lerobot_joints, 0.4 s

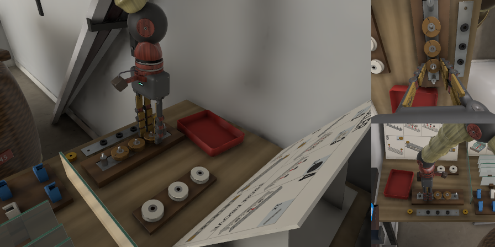R joints -26 20 39 92 0 29 -44, 511 230 43, 0 0 -100, -94 34 0, 41. Torso joints 262. Camera 790 -201 418, -32 76 -56, 91 42 5
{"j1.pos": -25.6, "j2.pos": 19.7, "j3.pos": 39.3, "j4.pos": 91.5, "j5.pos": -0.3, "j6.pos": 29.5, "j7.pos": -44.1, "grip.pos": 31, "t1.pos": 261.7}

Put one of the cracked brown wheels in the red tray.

{"j1.pos": -25.6, "j2.pos": 16.6, "j3.pos": 37.7, "j4.pos": 92.8, "j5.pos": -0.2, "j6.pos": 32.9, "j7.pos": -44.2, "grip.pos": 24, "t1.pos": 261.8}
